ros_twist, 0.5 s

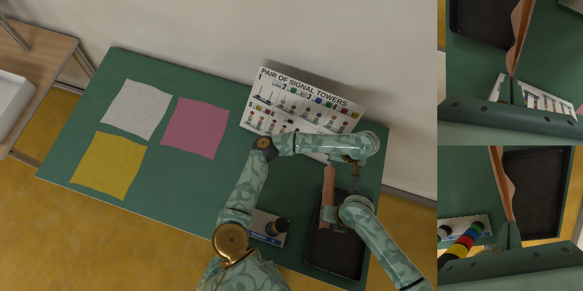R 429 120 999, 1 0 -100, 71 -70 1, 2. L 575 262 995, 0 0 -100, -71 71 1, 3. Base. Camera 53 230 2005, 18 30 -94, 85 -53 0

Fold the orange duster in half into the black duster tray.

right_twist: {linear: {x: 0.000, y: 0.000, z: 0.000}, angular: {x: 0.00, y: 0.00, z: 0.00}}
right_gripper: {position: 0.002}
left_twist: {linear: {x: 0.000, y: 0.000, z: 0.000}, angular: {x: 0.00, y: 0.00, z: 0.00}}
left_gripper: {position: 0.000}
cmd_vel: {linear: {x: 0.022, y: -0.064}, angular: {z: -0.178}}
